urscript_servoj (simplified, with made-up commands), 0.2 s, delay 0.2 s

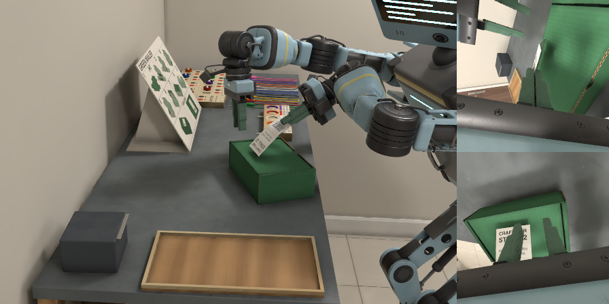R joints 135 0 -84 31 -81 101 -153, 670 -68 150, -4 13 -99, 10 -99 -13, 32. L joints 128 8 -84 109 36 -108 5, 558 -19 167, 86 9 -51, -51 -5 -86, 0. Torso joints 306. Base. Camera 979 1316 665, -18 -90 -39, -98 19 2
right: servoj([2.3536, 0.0049, -1.4716, 0.5349, -1.4199, 1.7588, -2.6773])
right: rq_move(182)
left: servoj([2.2264, 0.1372, -1.4731, 1.9076, 0.6367, -1.8772, 0.0861])
left: rq_move(254)
set_torso([0.306])
set_base([0.000, 0.000, 0.0000])

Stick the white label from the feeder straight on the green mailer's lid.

right: servoj([2.3536, 0.0058, -1.4716, 0.5368, -1.4198, 1.7587, -2.6764])
left: servoj([2.2130, 0.1415, -1.4872, 1.8812, 0.6171, -1.8524, 0.0805])
left: rq_move(255)
set_base([0.000, 0.000, 0.0002])
